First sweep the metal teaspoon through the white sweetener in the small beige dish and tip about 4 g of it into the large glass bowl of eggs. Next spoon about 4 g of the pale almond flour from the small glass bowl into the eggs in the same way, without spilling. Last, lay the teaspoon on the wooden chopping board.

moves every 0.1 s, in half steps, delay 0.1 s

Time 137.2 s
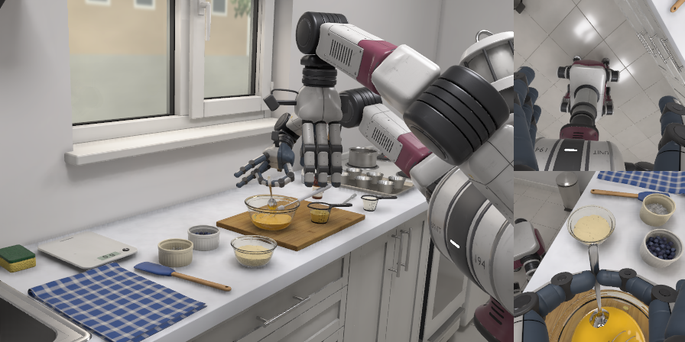C513 R509603624474560424404495529001t500487629i523591638m500505632r477591638e563543603 L524558488499600500489500599126t500576645i523426647m500426647r477426647e560524421

hold
Rr500499500
hold
R497494495
R492486489
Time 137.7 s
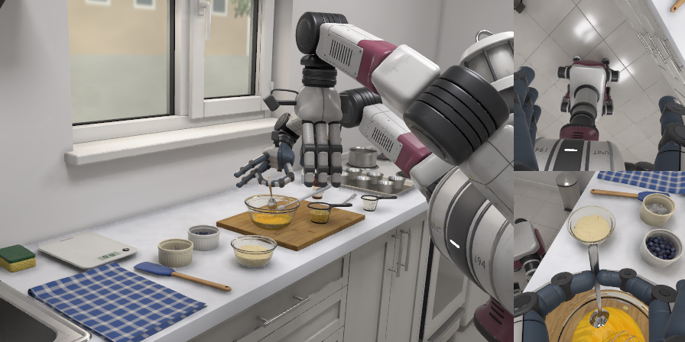C513 R509603624474560424404495529001t500487629i523591638m500505632r477591638e563543603 L524558488499600500489500599126t500576645i523426647m500426647r477426647e560524421

R483474482503500501500
R476468477503498501500
R469466469503498501500
R463470461505498502500
R452480449506498503500
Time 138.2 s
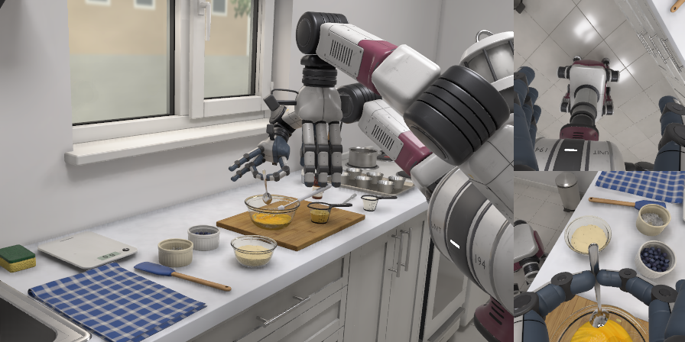C513 R504596619474561425404494528001t500487629i523591638m500505632r477590638e561539599 L524558488499600500489500599126t500576645i523426647m500426647r477426647e560524421

R443490437506498503500
R435498431507498505500e474482457
R433500427507498505500e473484455
R434504429507498505500e473490453
R438508431507498505500e469496455
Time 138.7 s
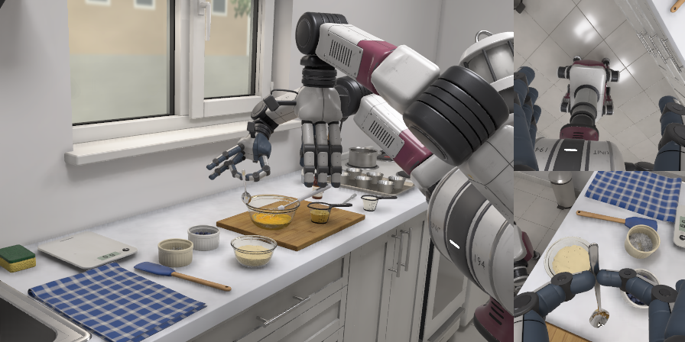C513 R489594603474565428404489526001t500487629i523591638m500505632r477590638e555533588 L524558488499600500489500599126t500576645i523426647m500426647r477426647e560524421

R440518435507496505500t500503498i500499500m500495497r500499501e471502459
R441522437507496505500i500498501r500498502
R442526438506498506500i500497502m500494496r500496503
R444528439507498508500i500495503r500495503
R444528439507498508500i500495503
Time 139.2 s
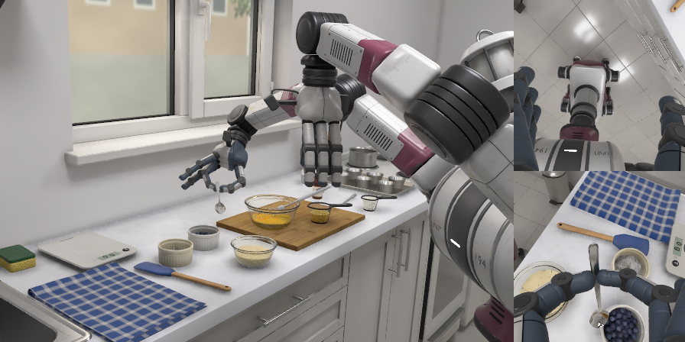C513 R473599586473568432404484522000t500487629i523589639m500505632r477589640e547535577 L524558488499600500489500599126t500576645i523426647m500426647r477426647e560524421

R445526441506498506500r500496502
R445528441506498506500i500498501
R445528441507498508500
R449528444506498506500r500501500e479522473
R454522448504498507500r500501500
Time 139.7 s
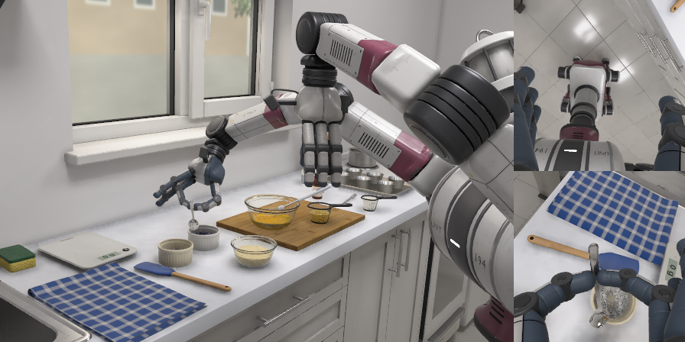C513 R458606570471570435404477518000t500487629i523584642m500505632r477584642e539540567 L524558488499600500489500599126t500576645i523426647m500426647r477426647e560524421

R464518463503498505500r500499500
R475510475r500499500
R491506487501500502500t500502498i500502499m500496497r500502499
Ri500504498r500505497
Ri500505497r500505497
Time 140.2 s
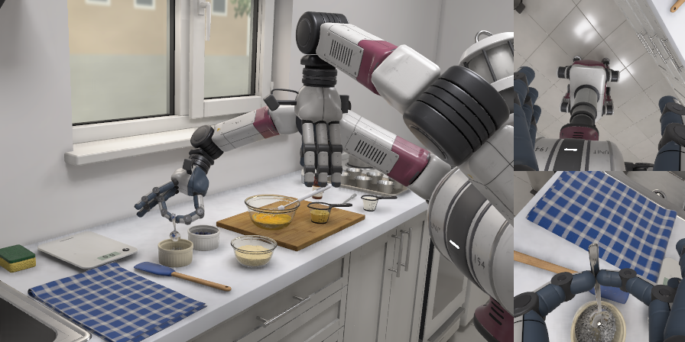C513 R450610561470571436405474516000t500487629i523584642m500505632r477584642e535545563 L524558488499600500489500599126t500576645i523426647m500426647r477426647e560525421

Rt500502499i500504497
hold
R499504503498498501500i500502499r500502499
R501508506496498500500
R501518511493496499500
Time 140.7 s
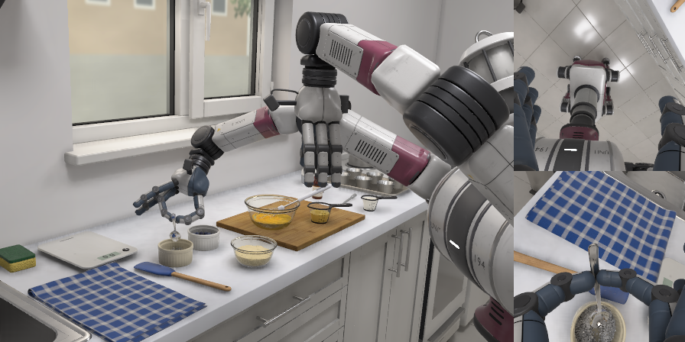C513 R450610561469570436405473516001t500487628i523589639m500505632r477589639e535545563 L524558488499600500489500599126t500576645i523426647m500426647r477426647e560525421

R501524511490494499500
R501528511489494497500
R501528511492496498500
R501524506497496499500
R501520502
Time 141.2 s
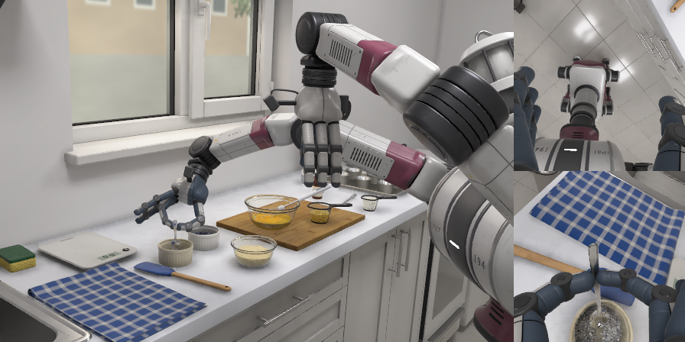C513 R451616564473566430404476514001t500487628i523590639m500505632r477590638e533553569 L524558488499600500489500599126t500576645i523426647m500426647r477426647e560525421

R500520500503500501500
R498522501504500500500
R500520500509500500500
R500518500513500500500
R499516498519498501500
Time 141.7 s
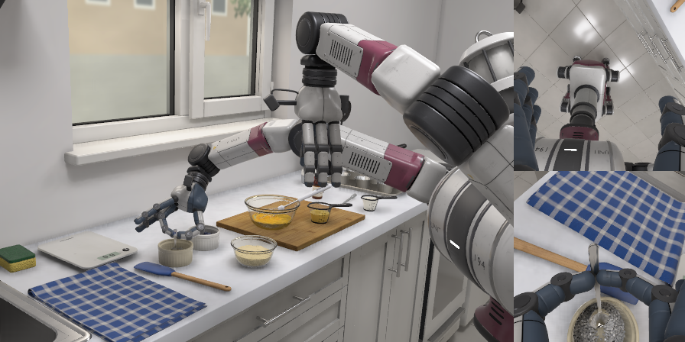C513 R451622564474568431404475512001t500487628i523590639m500505632r477590638e532556568 L524558488499600500489500599126t500576645i523426647m500426647r477426647e559525421

R501518497526496502500
R500516500528496501500
R499514503525496500500
R498512505521498500500
R498512505518498499500
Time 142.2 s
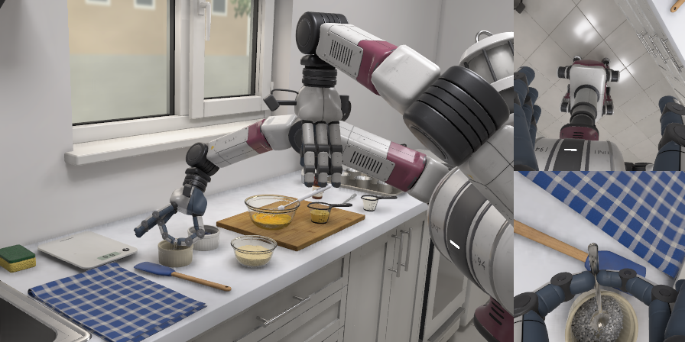C513 R451626564475580446404473504001t500487628i523590639m500505632r477590638e531552560 L524558488499600500489500599126t500576645i523426647m500426647r477426647e560525421

R499510507517496498500
R499510507517496498500e498500488
R498510505515498499500
R499508503512500501500
R502506499509498500500
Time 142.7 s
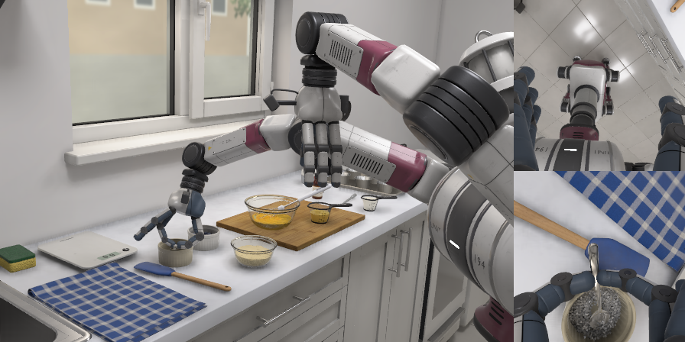C513 R450629566477588458403474497001t500487628i523590639m500505632r477590638e530552555 L524558488499600500489500599126t500576645i523426647m500426647r477426647e560525421

R502502499510496501500
R504502495515496503500
R507500492520494503500
R509502488524490503500
R511504492528488505500
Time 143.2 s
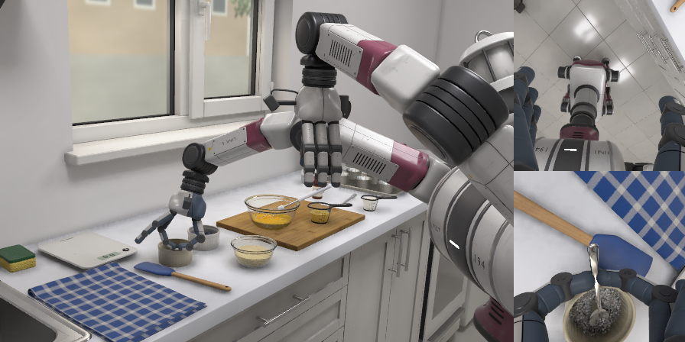C513 R451630565477592469404473491001t500487628i523590639m500505632r477590639e531549549 L524558488499600500489500599126t500576645i523426647m500426647r477426647e560525421

R512504493529488507500
R515502494529486507500
R514500497529486507500
R513500500530486509500
R512498498528486510500e516478455
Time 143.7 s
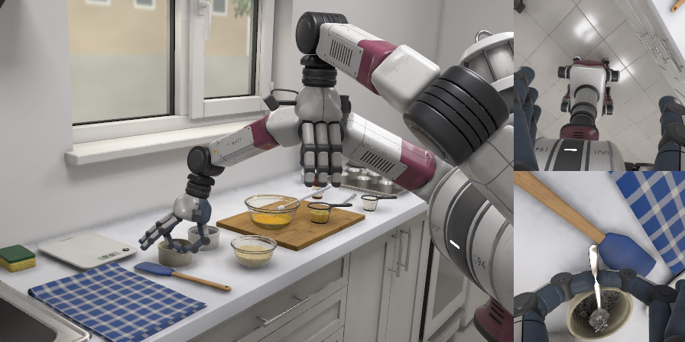C513 R455631564474596490408472473001t500487628i523590639m500505632r477590639e533543535 L524558488499600500489500599126t500576645i523426647m500426647r477426647e560525421

R513494495527486508500e521478459
R512494496523490508500e518484461
R507498496517492507500e513492466
R502494499512496505500e508492482
hold
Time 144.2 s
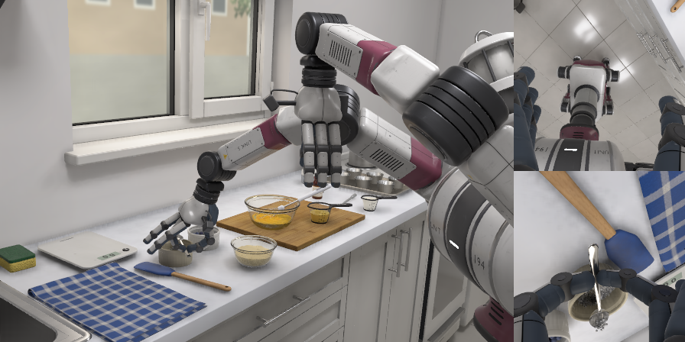C513 R457630564467594507414473457001t500487628i523590639m500505632r477590639e538538525 L523558488500600500489500599126t500576645i523426647m500426647r477426647e560524421

R502500499
hold
hold
hold
hold
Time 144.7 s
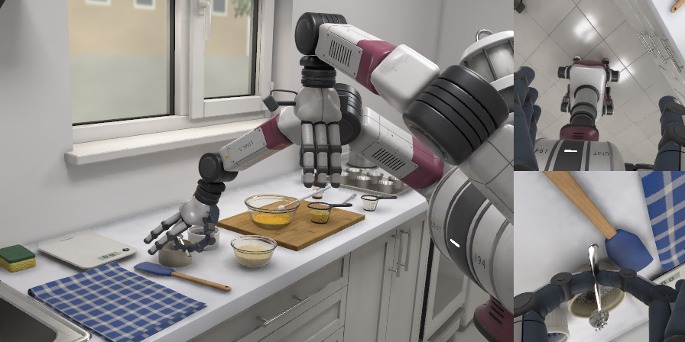C513 R457630564466594509414473456001t500487628i523590639m500505632r477590639e538538524 L523558488500600500489500599126t500576645i523426647m500426647r477426647e560524421

hold
R501494502
R505486504499502503500
R508474507498504505500
R512468509499504507500
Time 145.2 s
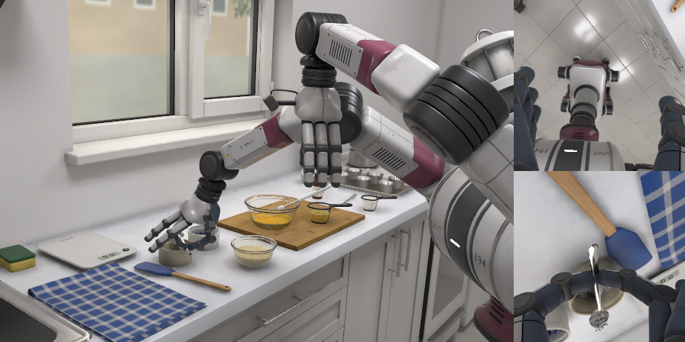C513 R458629564465593509414472457001t500487628i523590639m500505632r477590639e539537524 L524558488499600500489500599126t500576645i523426647m500426647r477426647e560524421

R517464514499506507500
R521466518501508506500
R529470528500514504500
R538478536499518503500
R547486545499520503500
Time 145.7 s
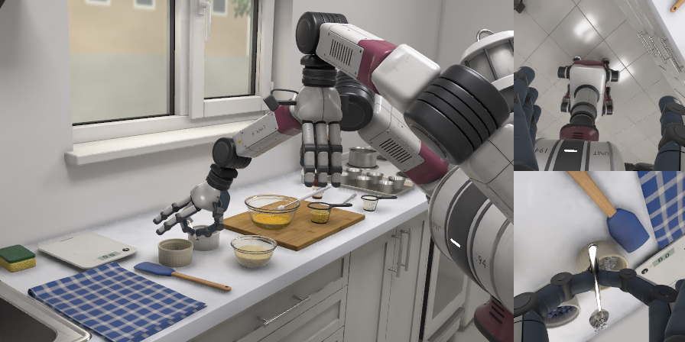C513 R463620569460591511413467463001t500487628i523590639m500505632r477590639e544530523 L524558488499600500489500599126t500576645i523426647m500426647r477426647e560524421

R550490550499522503500e521474509
R551490552501524502500e517478511
R551490552501524502500e515482508
R550490550500522500500
R550494550498522501500
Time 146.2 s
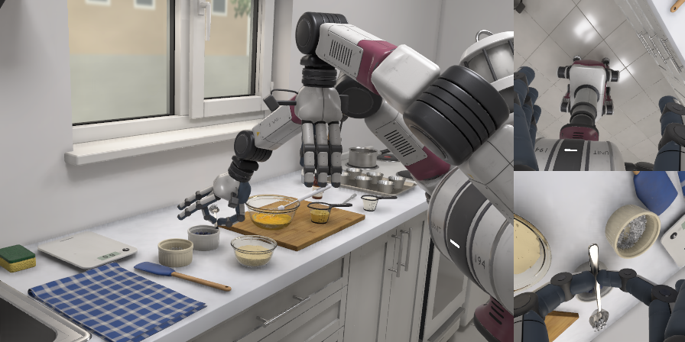C513 R475617582461590519408464481001t500487628i523590639m500505632r477590639e549524525 L524558488499600500489500599126t500576645i523426647m500426647r477426647e560524421

R548496551499522498500
R548500551498522496500
R547500549498522496500
R546500552496522497500
R546498552496522497500e501494522
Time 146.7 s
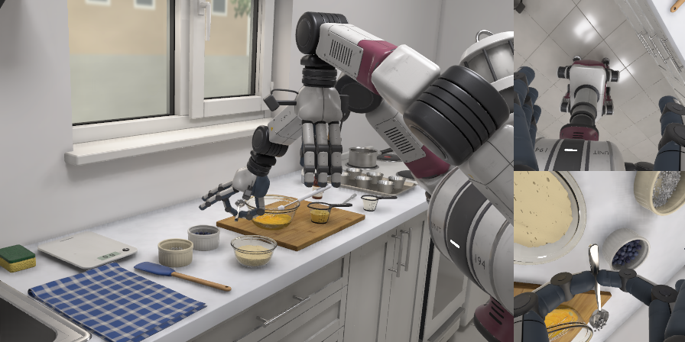C513 R488616595466591524406465500001t500487628i523590639m500505632r477590639e551522528 L524558488499600500489500599126t500576645i523426647m500426647r477426647e560524421

R546500552498522496500
R546500552498520496500
R543500550494518497500
R536496542487516498500
R526492531483512498500
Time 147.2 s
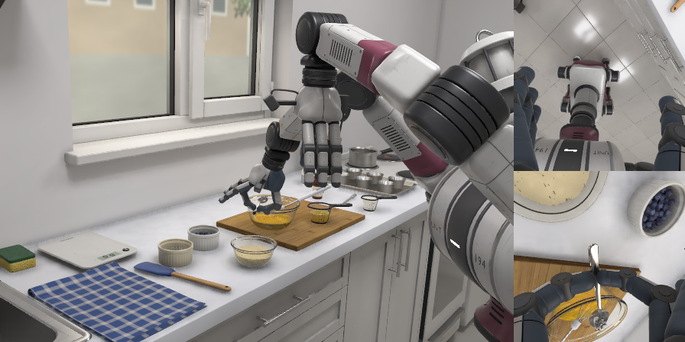C513 R501616608473593526407468519001t500487628i523590639m500505632r477590639e550521534 L524558488499600500489500599126t500576645i523426647m500426647r477426647e560524421

R515488519475506500500
R506486511470502503500e517484568
R502484508465500503500
R502484508463498504500
R502484508463496504500
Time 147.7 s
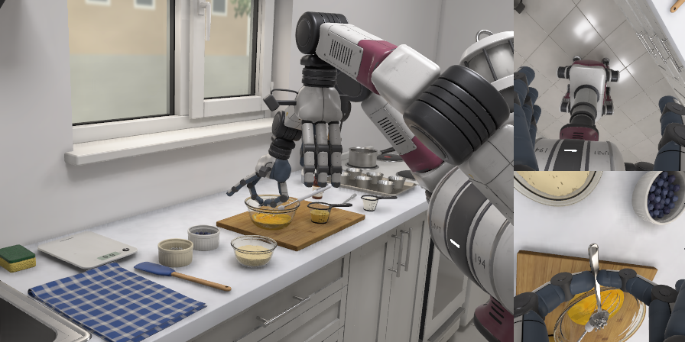C513 R504613613474596505409473531001t500487628i523590639m500505632r477590639e553518549 L524558488499600500489500599126t500576645i523426647m500426647r477426647e560524421

R503486510463496504500
R505486513462496502500
R506484515462496502500
R507484517464494501500
R505486518465492503500e501534570
